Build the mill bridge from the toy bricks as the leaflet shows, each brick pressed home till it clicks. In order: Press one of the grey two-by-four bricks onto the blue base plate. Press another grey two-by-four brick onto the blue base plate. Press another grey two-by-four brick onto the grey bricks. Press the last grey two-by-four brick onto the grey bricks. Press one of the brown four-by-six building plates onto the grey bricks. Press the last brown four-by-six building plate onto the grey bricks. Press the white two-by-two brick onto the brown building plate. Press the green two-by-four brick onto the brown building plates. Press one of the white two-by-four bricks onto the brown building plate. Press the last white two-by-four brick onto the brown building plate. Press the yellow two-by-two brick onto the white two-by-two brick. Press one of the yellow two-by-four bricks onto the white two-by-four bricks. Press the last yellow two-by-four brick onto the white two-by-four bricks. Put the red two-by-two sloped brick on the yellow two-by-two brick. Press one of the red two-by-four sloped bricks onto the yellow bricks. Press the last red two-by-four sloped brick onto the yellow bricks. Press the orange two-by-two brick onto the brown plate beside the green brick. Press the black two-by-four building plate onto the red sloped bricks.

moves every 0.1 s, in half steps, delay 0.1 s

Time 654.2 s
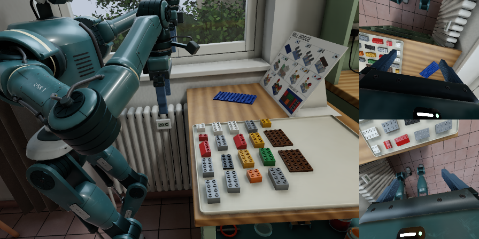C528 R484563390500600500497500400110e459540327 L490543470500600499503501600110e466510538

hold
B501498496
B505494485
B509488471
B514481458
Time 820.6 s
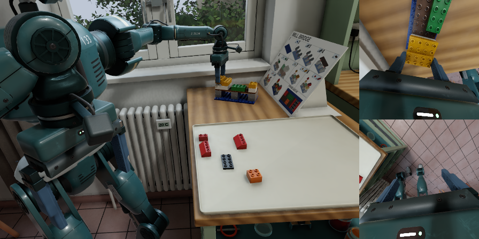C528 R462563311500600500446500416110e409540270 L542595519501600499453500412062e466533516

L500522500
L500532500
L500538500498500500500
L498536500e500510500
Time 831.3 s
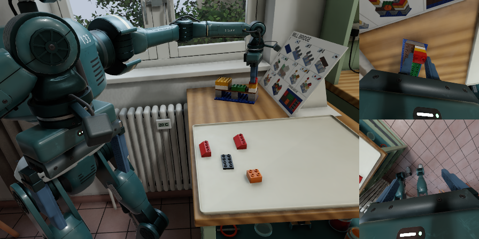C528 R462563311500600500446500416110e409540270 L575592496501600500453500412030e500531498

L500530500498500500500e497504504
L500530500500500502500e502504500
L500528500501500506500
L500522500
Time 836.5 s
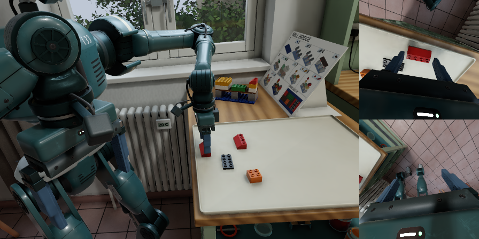C528 R462563311500600500446500416110e409541270 L510610403500600501494499600073e516536476

L500516500
hold
hold
L500500500500500500460
L500500500500500500460
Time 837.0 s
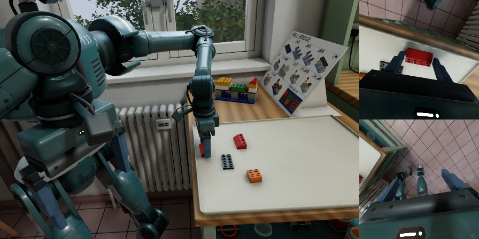C528 R462563311500600500446500416110e409541270 L510613403500600501494499600073e517537475

L500500500500500500460
L500500500500500500460
L500500500500500500490
L500500500500500500490
L500500500500500500490
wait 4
L500484500
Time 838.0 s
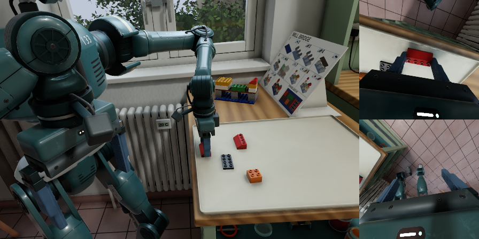C528 R462563311500600500446500416110e409541270 L510613403500600501494499600062e517537475

L500466502
L501442506500498500500
L505426517500492500500
L512426538500476500500
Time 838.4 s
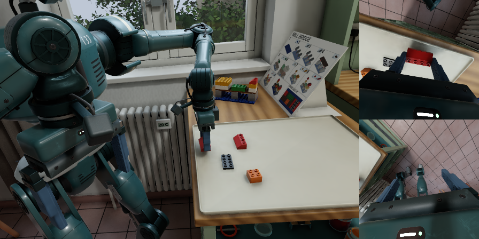C528 R462563311500600500446500416110e409541270 L511603404501600500493500600062e515533479

L518438562500462502500
L526454579500446502500
L530466590500434500500
L531476596500428500500
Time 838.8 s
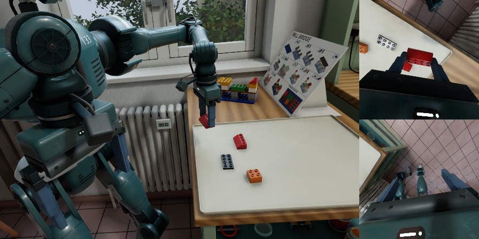C528 R462563311500600500446500416110e409541270 L515592416500600500466500594062e506531491

L532484599500428500500
L532486599502428500500
L531488598502430500500
Re500502500 L533488597500430500500e435510536
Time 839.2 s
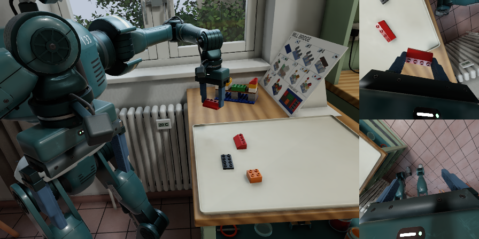C528 R462563311500600500446500416110e409541270 L522587438500600500422500562062e490530506

Re496494497 L533488599500428500500
L532486599500428500500
L531486596502430500500
L531488596502430500500
